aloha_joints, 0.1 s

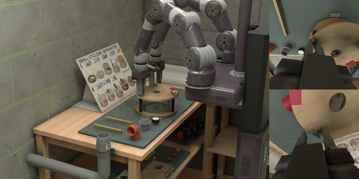R joints -3 25 37 94 0 24 -160, 430 -169 139, 1 0 -100, 28 96 0, 49. L joints -27 36 27 87 0 31 18, 431 -4 138, -1 0 -100, -16 -99 0, 12. Torso joints 805. Base. Camera -494 1801 876, 44 -83 -34, -88 -47 0
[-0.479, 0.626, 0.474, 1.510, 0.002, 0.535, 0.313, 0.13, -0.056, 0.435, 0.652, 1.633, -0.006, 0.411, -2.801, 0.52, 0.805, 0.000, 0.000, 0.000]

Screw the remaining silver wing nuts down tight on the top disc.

[-0.478, 0.621, 0.478, 1.516, 0.011, 0.525, 0.304, 0.00, -0.055, 0.435, 0.652, 1.633, -0.005, 0.412, -2.802, 0.10, 0.805, 0.000, 0.000, 0.000]
